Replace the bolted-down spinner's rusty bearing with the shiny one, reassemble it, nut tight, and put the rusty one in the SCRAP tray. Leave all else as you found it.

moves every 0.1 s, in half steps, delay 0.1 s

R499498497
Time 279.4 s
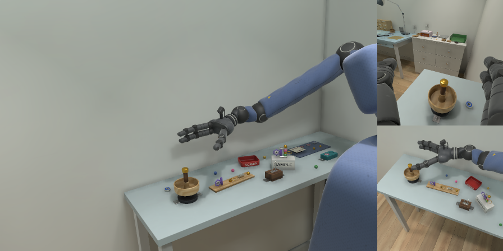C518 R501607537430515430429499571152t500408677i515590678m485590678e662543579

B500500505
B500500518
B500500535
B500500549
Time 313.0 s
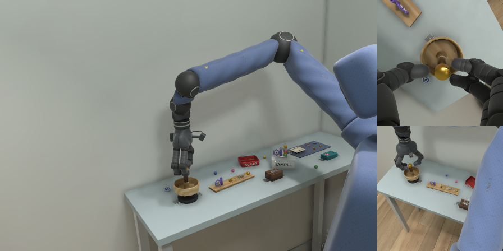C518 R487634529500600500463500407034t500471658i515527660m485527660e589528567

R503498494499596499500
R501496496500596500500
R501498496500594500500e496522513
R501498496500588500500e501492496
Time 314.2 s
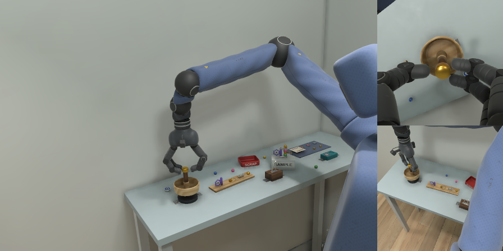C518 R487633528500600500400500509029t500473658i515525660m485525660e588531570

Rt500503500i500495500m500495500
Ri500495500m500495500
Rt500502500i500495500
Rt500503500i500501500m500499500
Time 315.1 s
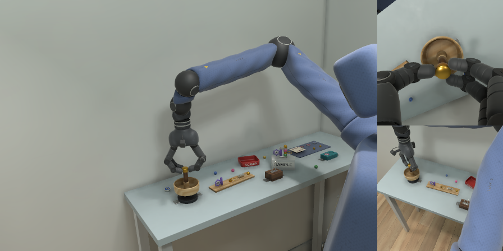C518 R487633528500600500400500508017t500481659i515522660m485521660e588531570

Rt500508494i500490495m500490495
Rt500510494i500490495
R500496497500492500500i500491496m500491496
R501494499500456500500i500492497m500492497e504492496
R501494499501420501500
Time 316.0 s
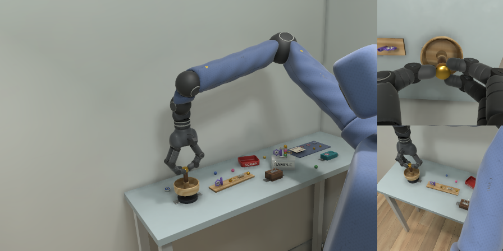C518 R487634529500600500418500443013t500482657i515519660m485518659e589527567

R499496496501404501500e503476483
R499496496500402500500
R501496496501402501500
R501496496501404501500e503476477
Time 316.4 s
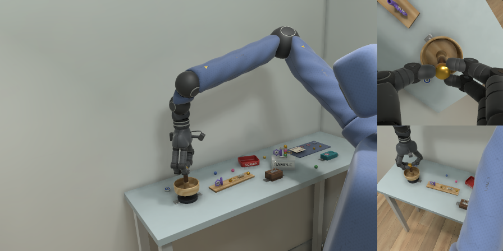C518 R486634529500600500477500403013t500482657i515518660m485518659e590522563

R501496496503404500500
R500496494503404500500
R500496494500402500500e502476476
R501496496500400500500
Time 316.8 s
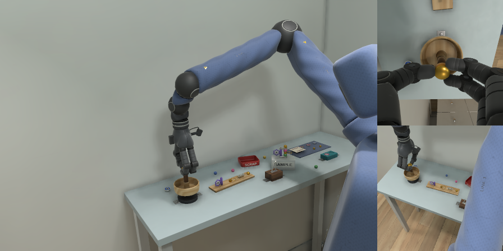C518 R486634529500600500548500412013t500481657i515518660m485517659e590516557

R503496494501400501500
R503496494501400501500e505474470
R503496494501400501500
R503496494501400501500
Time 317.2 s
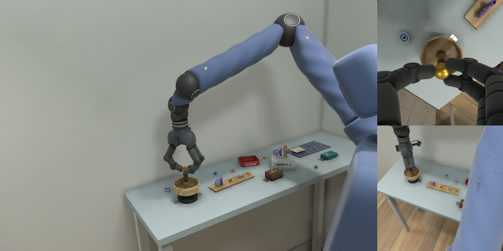C518 R485633529500600500595500470013t500481658i515517659m485517659e591510550

R503496494501398501500e502472467
R503496494500400500500
R504496496500400500500
R504496496501400501500e502474462
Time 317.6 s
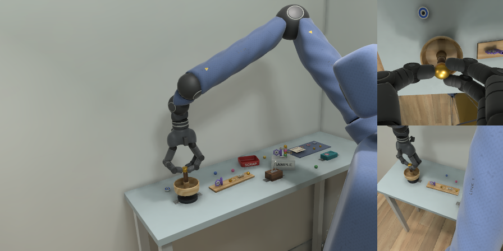C518 R485633528500600500590500544013t500481658i515518660m485517659e591504543

R504496496501400501500
R504496496501398501500
R504496496500398500500
R504496496500398500500e498476455
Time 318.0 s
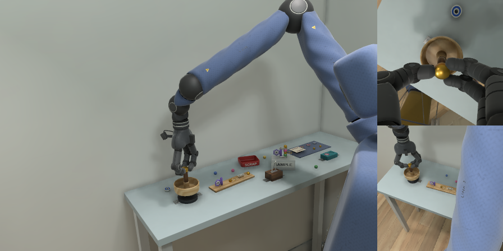C518 R486633528500600500534500594013t500481657i515518660m485517659e591498534

R503498497501398501500
R503496497501406501500
R503492497500444500500e497494486
R501486499e503504509
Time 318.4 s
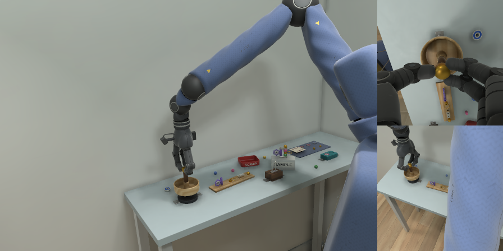C518 R487633528500600500460500592013t500482657i515518660m485517659e591492524

R501480499e505506517
R500478497e504506516
R500484494e498504510
Re496504504
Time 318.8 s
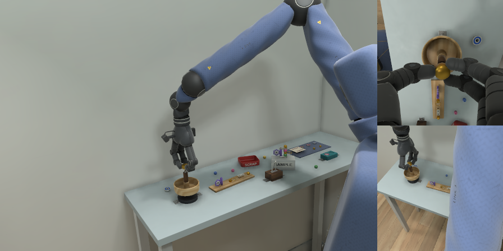C518 R487630528500600500453500588013t500482657i515518660m485517659e593492526

hold
hold
R486488491500504500500e489514514
R468484484500510500500t500508497i500493496m500493497e474524522
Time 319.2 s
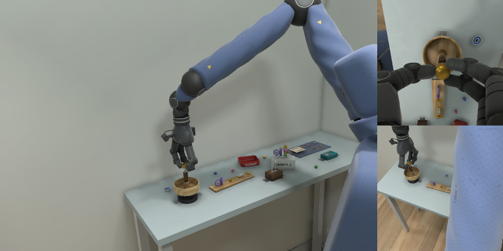C518 R487629528500600500453500588013t500482657i515518660m485517659e593493526

R447510477501516499500m500494497e446536516
R434544469501520499500e421546507
R427562465500522500500e415552502
R433564468501522501500t500507497i500494497
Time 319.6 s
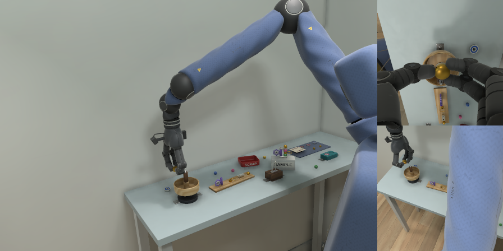C518 R476633523501600500463500593013t500482658i515518659m485517659e583500529

R445568472501518501500
R456574478500514503500
R472576486500510503500m500495497e449568539
R483574491500506503500e457568545
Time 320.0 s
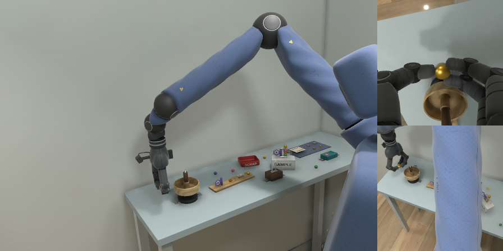C518 R463648518501600500477500597014t500481658i515518659m485517659e567511530

R493560496e469550531
R499542496
R501520496
hold
